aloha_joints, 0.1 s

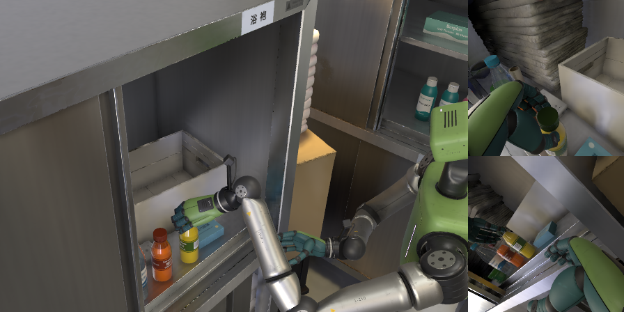R joints 28 15 -72 122 -45 -70 153, 456 106 1065, 58 81 -3, 81 -58 0, 77, tips 15 1 124, 21 93 125, 4 93 125, -13 93 122, -28 95 107. L joints 68 25 -36 89 25 -92 73, 713 188 1192, 37 -30 -88, -80 -59 -13, 39, tips 15 -20 125, 21 -73 126, 4 -74 126, -13 -76 121, -27 -80 110. Camera 312 1168 2151, 22 -79 -58, -95 -30 3
[1.188, 0.440, -0.633, 1.560, 0.429, -1.613, 1.276, 0.40, 0.015, -0.020, 0.125, 0.021, -0.073, 0.126, 0.004, -0.074, 0.126, -0.013, -0.076, 0.121, -0.027, -0.080, 0.110, 0.486, 0.262, -1.250, 2.137, -0.783, -1.217, 2.671, 0.81, 0.015, 0.001, 0.124, 0.021, 0.093, 0.125, 0.004, 0.093, 0.125, -0.013, 0.093, 0.122, -0.028, 0.095, 0.107]

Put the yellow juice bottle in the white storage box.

[1.189, 0.440, -0.633, 1.561, 0.429, -1.613, 1.276, 0.30, 0.015, -0.025, 0.125, 0.021, -0.067, 0.126, 0.004, -0.068, 0.126, -0.013, -0.071, 0.121, -0.027, -0.077, 0.110, 0.486, 0.262, -1.250, 2.137, -0.783, -1.217, 2.671, 0.81, 0.015, 0.000, 0.124, 0.021, 0.093, 0.125, 0.005, 0.093, 0.125, -0.013, 0.093, 0.122, -0.028, 0.095, 0.108]
